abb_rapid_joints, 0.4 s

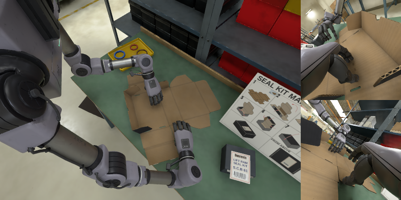R joints 13 16 40 -81 88 54, 430 -176 44, 13 68 -72, 13 71 69, 59, tips 13 5 124, 23 79 126, 5 80 125, -14 80 122, -35 80 110. L joints -2 -2 86 -145 83 90, 362 55 18, 0 0 -100, -8 100 0, 50, tips 15 -13 125, 23 -78 126, 5 -78 125, -14 -80 122, -35 -80 109. Torso joints 617. Base. Camera 274 -453 841, 8 52 -85, 96 -26 -6
T_ROB_R: MoveAbsJ [12.7,15.8,40.2,-81.1,88.2,54.5], vmax, fine, tool0;
T_ROB_R: g_MoveTo 59.2;
T_ROB_R: Set_thumb [13.1,5.3,124.3];
T_ROB_R: Set_index [23.4,79.4,125.5];
T_ROB_R: Set_middle [5.0,79.5,125.2];
T_ROB_R: Set_ring [-13.7,79.6,121.7];
T_ROB_R: Set_little [-35.0,80.0,109.5];
T_ROB_L: MoveAbsJ [-1.8,-1.8,86.1,-144.5,82.7,90.5], vmax, fine, tool0;
T_ROB_L: g_MoveTo 50.2;
T_ROB_L: Set_thumb [14.8,-12.5,124.7];
T_ROB_L: Set_index [23.3,-77.7,125.8];
T_ROB_L: Set_middle [5.0,-77.8,125.5];
T_ROB_L: Set_ring [-13.7,-79.7,121.9];
T_ROB_L: Set_little [-34.9,-79.6,109.5];
Set_torso [617.1];
Set_base [0.0,0.0,0.0];

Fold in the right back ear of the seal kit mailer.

T_ROB_R: MoveAbsJ [9.7,15.8,49.7,-83.6,85.0,61.1], vmax, fine, tool0;
T_ROB_R: g_MoveTo 44.8;
T_ROB_R: Set_thumb [16.1,21.6,124.2];
T_ROB_R: Set_index [23.7,79.6,125.5];
T_ROB_R: Set_ring [-14.0,79.1,121.7];
T_ROB_R: Set_little [-35.4,79.4,109.4];
T_ROB_L: MoveAbsJ [-1.9,-2.0,84.9,-145.7,81.7,90.0], vmax, fine, tool0;
T_ROB_L: g_MoveTo 53.2;
T_ROB_L: Set_thumb [14.8,-14.9,124.7];
T_ROB_L: Set_index [24.3,-82.7,125.7];
T_ROB_L: Set_middle [5.0,-85.8,126.2];
T_ROB_L: Set_ring [-14.0,-79.9,121.9];
T_ROB_L: Set_little [-35.4,-79.7,109.5];
Set_base [-0.1,-0.1,0.0];
